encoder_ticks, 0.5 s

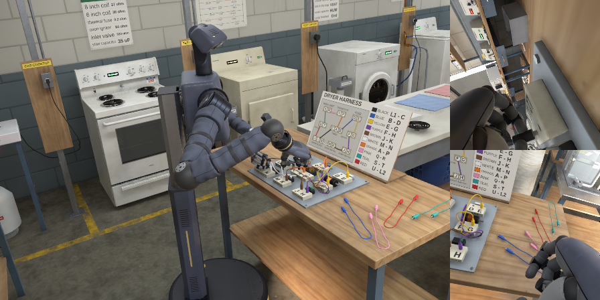R joints -44 54 67 122 99 -81 -1, 318 -433 271, -5 34 -94, 98 17 1, 14, tips 17 27 106, 17 67 108, 7 44 74, -10 41 66, -22 39 60. L joints 5 57 -55 116 113 -29 -164, 318 76 35, 64 -63 -45, 72 69 6, 0, tips 12 -37 104, 18 -57 108, 7 -46 62, -10 -44 56, -22 -42 51. Torso joints 816. Base. Camera 11 -1659 865, 5 92 -38, 99 -9 -8
1544,2663,2811,3439,3178,1122,2037,14,17,27,106,17,67,108,7,44,74,-10,41,66,-22,39,60,2104,2700,1426,3373,3332,1717,182,0,12,-37,104,18,-57,108,7,-46,62,-10,-44,56,-22,-42,51,816,0,0,2048

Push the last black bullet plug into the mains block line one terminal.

1544,2667,2811,3442,3177,1123,2042,14,17,26,106,17,67,108,7,44,73,-10,41,65,-21,39,60,2089,2709,1443,3367,3352,1706,157,0,21,-59,90,24,-35,91,7,-46,62,-10,-44,56,-22,-42,51,815,0,0,2048
